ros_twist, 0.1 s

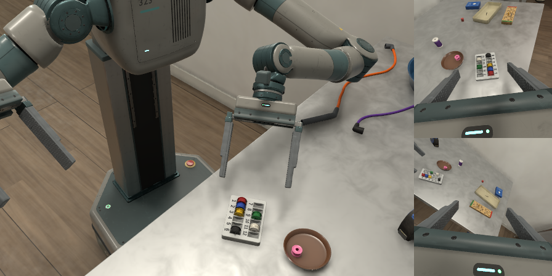R 485 -462 258, 80 23 -55, 47 -81 35, 128. L 568 -70 77, 51 -58 -64, -75 -66 0, 128. Camera 973 -506 724, -59 44 -68, 60 80 1

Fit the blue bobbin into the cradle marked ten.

right_twist: {linear: {x: 0.000, y: 0.000, z: 0.000}, angular: {x: 0.00, y: 0.00, z: 0.00}}
right_gripper: {position: 0.128}
left_twist: {linear: {x: -0.013, y: -0.017, z: -0.013}, angular: {x: 0.01, y: -0.01, z: -0.04}}
left_gripper: {position: 0.128}
